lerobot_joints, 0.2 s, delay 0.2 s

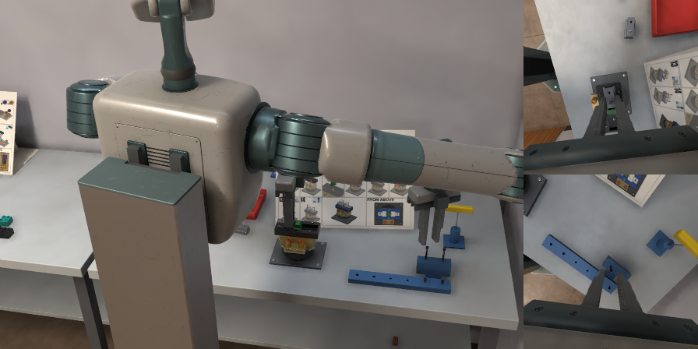R joints 64 65 -90 104 -108 70 1, 516 -431 967, 0 0 -100, 66 -75 0, 28. L joints 74 9 -107 104 69 -76 21, 457 -51 969, 0 0 -100, 98 19 0, 17. Torso joints 930. Base. Camera -896 -624 2019, 77 37 -52, 41 -91 -4
{"right_j1.pos": 63.6, "right_j2.pos": 65.4, "right_j3.pos": -89.7, "right_j4.pos": 104.3, "right_j5.pos": -107.5, "right_j6.pos": 69.6, "right_j7.pos": 0.6, "right_grip.pos": 22, "left_j1.pos": 74.3, "left_j2.pos": 8.9, "left_j3.pos": -106.5, "left_j4.pos": 104.4, "left_j5.pos": 69.5, "left_j6.pos": -76.3, "left_j7.pos": 21.2, "left_grip.pos": 14, "t1.pos": 929.8, "forward.pos": 0.0, "left.pos": 0.0, "turn_left.pos": 0.0}

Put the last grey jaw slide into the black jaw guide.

{"right_j1.pos": 63.6, "right_j2.pos": 65.4, "right_j3.pos": -89.7, "right_j4.pos": 104.3, "right_j5.pos": -107.5, "right_j6.pos": 69.6, "right_j7.pos": 0.5, "right_grip.pos": 22, "left_j1.pos": 74.3, "left_j2.pos": 8.9, "left_j3.pos": -106.5, "left_j4.pos": 104.4, "left_j5.pos": 69.4, "left_j6.pos": -76.3, "left_j7.pos": 21.2, "left_grip.pos": 21, "t1.pos": 929.9, "forward.pos": 0.1, "left.pos": 0.0, "turn_left.pos": 0.0}
